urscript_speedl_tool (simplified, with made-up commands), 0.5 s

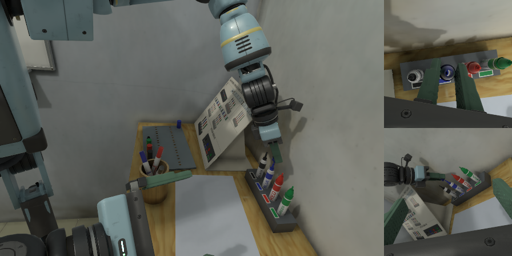R 29 259 196, 85 10 52, 34 65 -68, 110. L 290 338 483, 49 87 -10, -21 0 -98, 20. Base. Camera 503, 5 49 87, 99 -11 0

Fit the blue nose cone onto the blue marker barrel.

right: speedl(in_tool([0.000, 0.000, 0.000, 0.00, 0.00, 0.00]), a=5)
right: rq_move(0)
left: speedl(in_tool([-0.022, 0.001, 0.035, 0.01, -0.01, 0.01]), a=5)
left: rq_move(255)
set_base([0.000, 0.000, 0.000])
